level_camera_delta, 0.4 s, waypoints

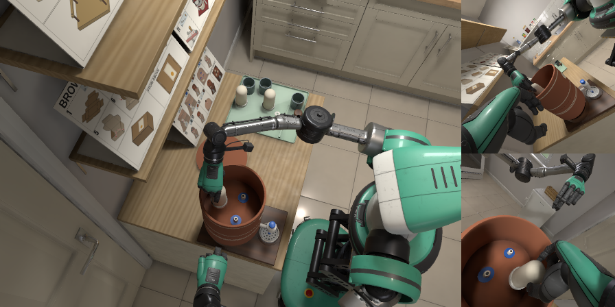R -46 1222 455, 1 100 0, -12 1 -99, 29, tips 15 16 124, 15 74 125, 7 45 63, -10 42 56, -22 41 51. L -46 1168 208, -11 95 29, -24 26 -94, 24, tips 15 -27 124, 23 -67 125, 6 -66 125, -10 -40 66, -22 -40 59. Base. Camera 1556, 0 90 43, 100 0 0

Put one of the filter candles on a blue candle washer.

R500508500500500500485t502524495i502478494r500501500l500500500 L501500500500500500499t500499500i500500500m500500500r500501499l501500499 B500500500
